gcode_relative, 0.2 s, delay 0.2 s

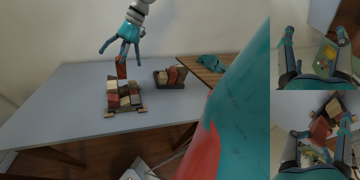R 423 -274 197, 25 33 -91, -81 59 0, 36, tips 0 -24 122, 85 0 118, 0 25 122, -76 0 121. L 264 404 393, 65 -55 -52, -75 -55 -36, 126, tips 0 73 123, 73 0 123, 0 -73 123, -73 0 123. Base. Head -46 43. Camera 134 -59 353, 51 -52 -68, -72 -70 0

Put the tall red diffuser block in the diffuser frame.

T1 G91 G1 X0.3 Y-0.4 Z-23.6 A0.0 B0.0 C0.0 S21.0
